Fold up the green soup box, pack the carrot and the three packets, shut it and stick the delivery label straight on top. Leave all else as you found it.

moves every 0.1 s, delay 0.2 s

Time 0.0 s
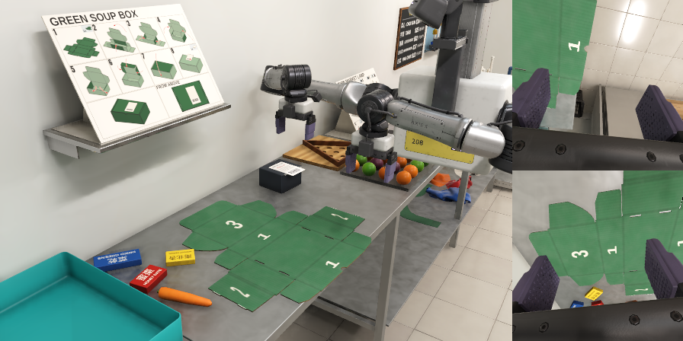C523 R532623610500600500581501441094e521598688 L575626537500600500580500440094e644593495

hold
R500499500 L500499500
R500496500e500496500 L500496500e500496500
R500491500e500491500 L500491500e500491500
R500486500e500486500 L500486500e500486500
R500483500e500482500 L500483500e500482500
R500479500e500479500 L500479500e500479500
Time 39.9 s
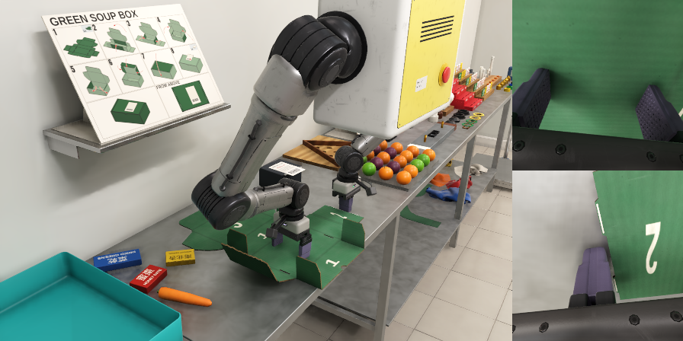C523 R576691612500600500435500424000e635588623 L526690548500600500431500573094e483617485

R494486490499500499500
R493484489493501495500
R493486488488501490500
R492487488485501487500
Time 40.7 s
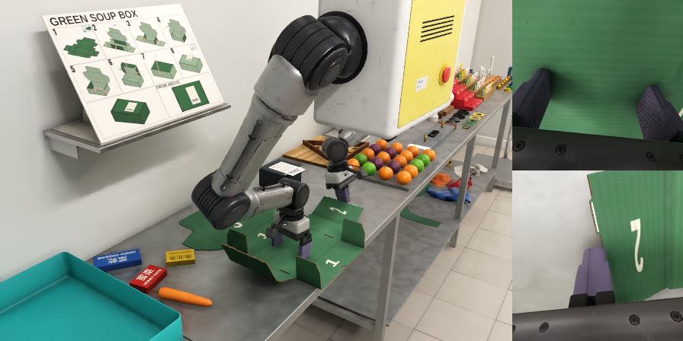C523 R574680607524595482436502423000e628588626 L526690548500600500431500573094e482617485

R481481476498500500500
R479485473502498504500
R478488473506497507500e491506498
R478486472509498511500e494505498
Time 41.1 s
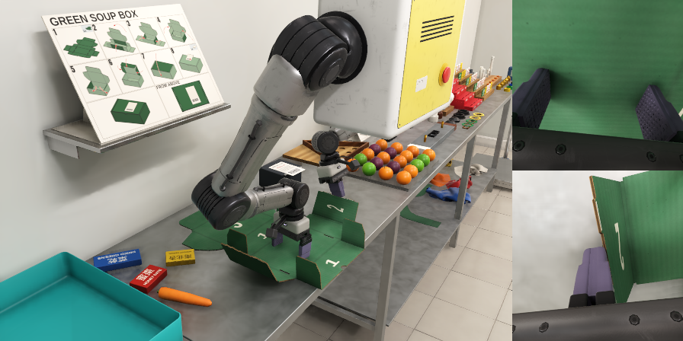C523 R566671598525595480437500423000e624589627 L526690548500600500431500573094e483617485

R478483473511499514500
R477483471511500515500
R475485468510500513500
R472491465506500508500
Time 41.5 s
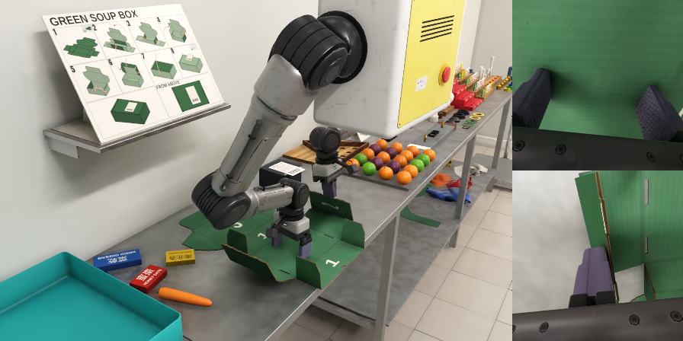C523 R557665586507600495438500421000e622592625 L526690548500600500431500573094e483617485

R472494466502499503534
R480485480500494500500
R489474497500489499540
R491479510500480500540
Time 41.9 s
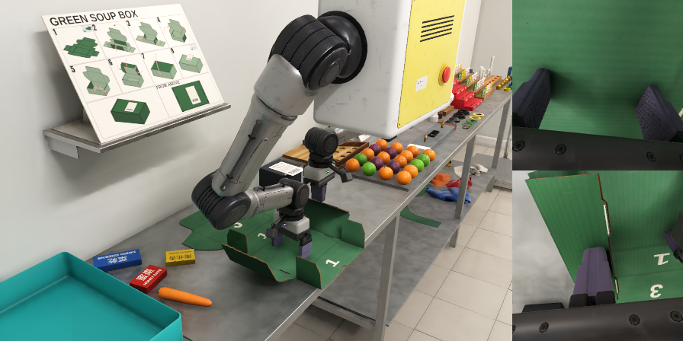C523 R546660573500600500441500420000e613600620 L526690548500600500431500573094e483617485

R489493514500471500540e485485515
R488501515500467500540e483485515
R487502515500466500540
R487503516500466499540
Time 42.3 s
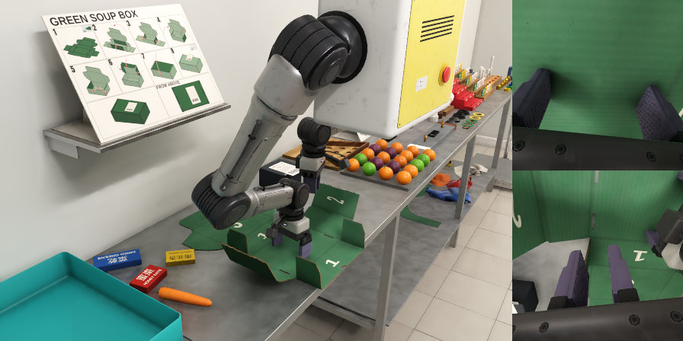C523 R541655578500600500474500403033e607595626 L526690548500600500431500573094e483617485

R487504516500467499540
R486507516500467500536
R486509516499467500533
R485512517500466500500
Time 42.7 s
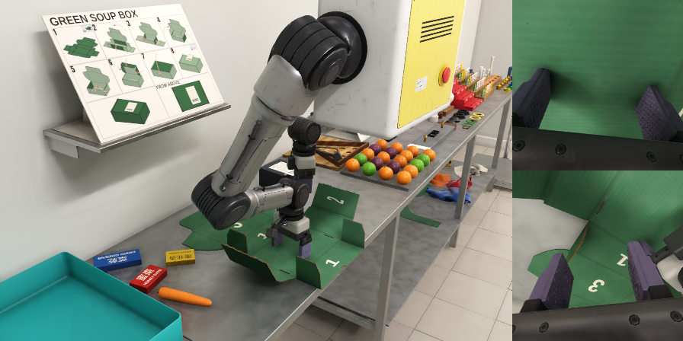C523 R534658585500600500529500404074e600590629 L526690548500600500431500573094e483617485

R485515518500466500500
R484520519500467500500
R485522519500469500500e481495501
R491515512500480500500
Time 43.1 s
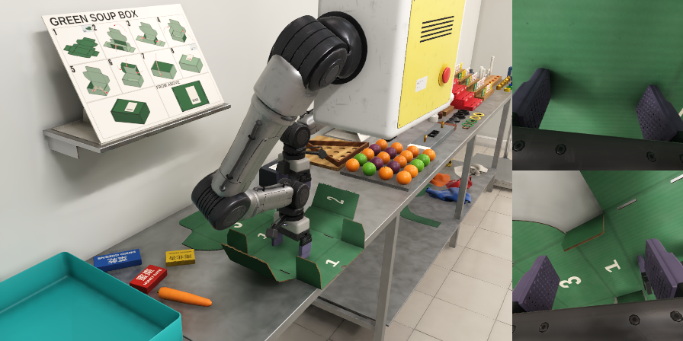C523 R528664591500600500566500425093e593587631 L526690548500600500431500573094e483617485

hold
hold
hold
hold
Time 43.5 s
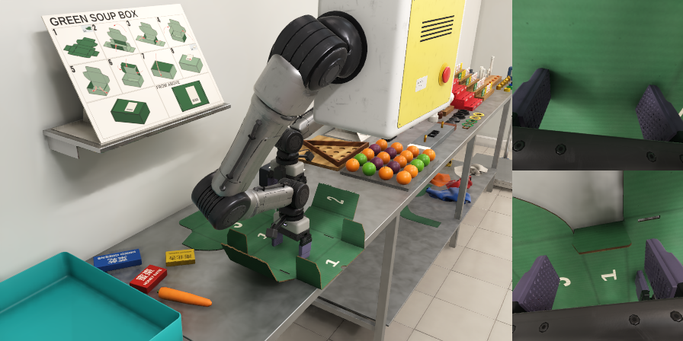C523 R526667594500600500579500438093e590586631 L526690548500600500431500573094e483617485

hold
hold
R502500501
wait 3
R501514500
R501528500
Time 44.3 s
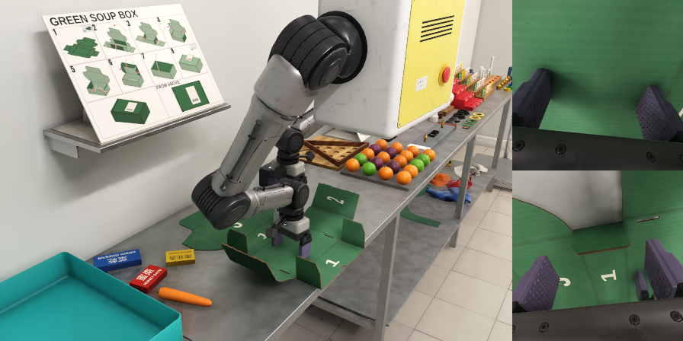C523 R526667594500600500578500438093e590586631 L526690548500600500431500573094e483617485

R501534499
R501530499 L501509499
R506518496
R510504493
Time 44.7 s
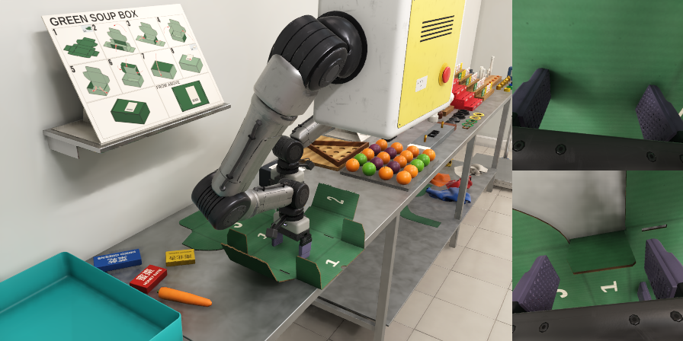C523 R526680594500600500578500438093e589592627 L526690548500600500431500573094e483617485

R511494493
R510491493
R511490492
R512490491
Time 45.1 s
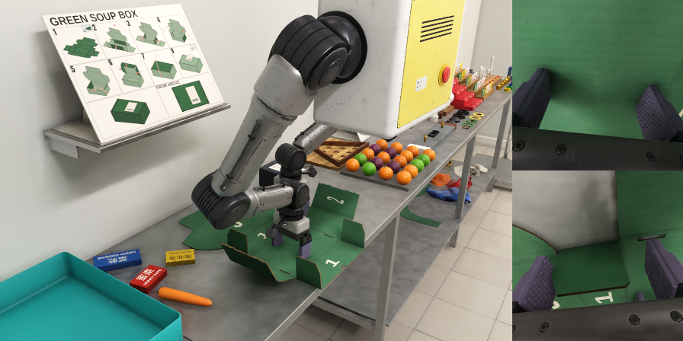C523 R529680592500600500578500438094e591592627 L526690548500600500431500573094e483617485

R513490491
R514491490 L500509499
R519491486
R524491482499500498495e510497503
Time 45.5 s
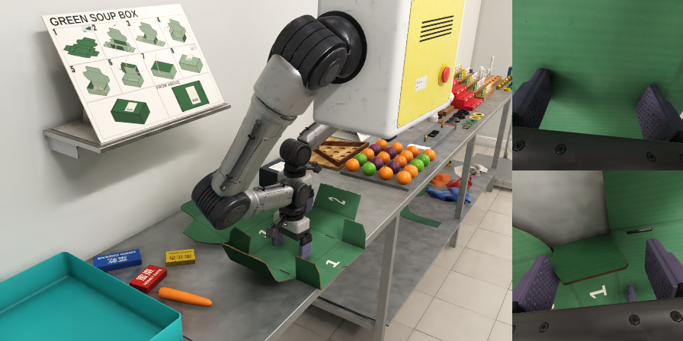C523 R532675589499600501578501438094e594591628 L526690549500600500431500573093e483617485

R527494479
R528498478498500498491
R530504477
R531507477498499497506
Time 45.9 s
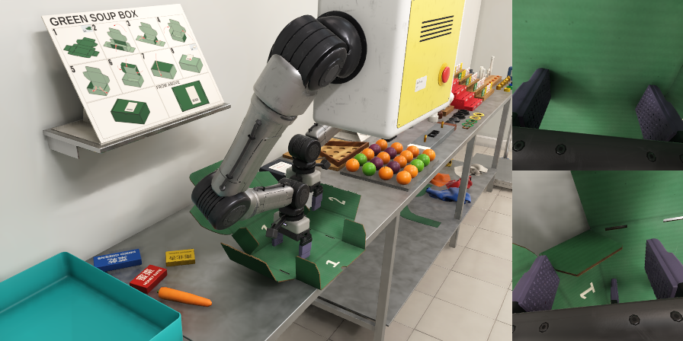C523 R540670583498600502578503438088e599590629 L526690549500600500431500573093e483617485

R532495476
R532481475
R536484472
R541500468
